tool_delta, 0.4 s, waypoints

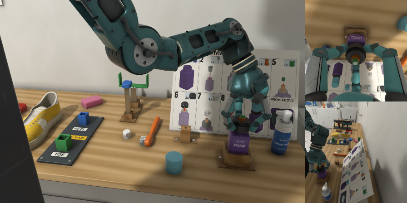R 240 355 591, 0 100 1, -81 0 59, 42, tips 0 -30 152, 25 14 151, -25 15 151. Base. Camera 482, 0 44 90, 100 1 0

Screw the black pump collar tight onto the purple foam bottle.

R498501501501501601485t500510497i487491495m512491495 B500500500
